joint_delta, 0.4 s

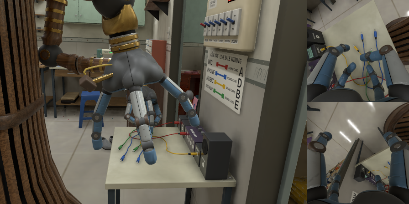R joints 106 76 -127 133 43 -63 -50, 398 -459 1048, 25 0 -97, 1 100 0, 195, tips 0 -110 179, 109 0 179, 0 109 179, -109 0 179. L joints 15 -16 -28 107 20 -82 30, 432 -25 881, 8 -48 -87, -95 -31 9, 23, tips 0 21 163, 49 0 187, 0 -21 163, -57 0 184. Torso joints 613. Base. Camera 356 -945 1248, 11 96 -26, 99 -10 4

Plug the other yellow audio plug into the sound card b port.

Rt500500500i500500500m500500500r500500500 L505502507487519499490499t500500500i475500493m500500500r508500497 B500500500
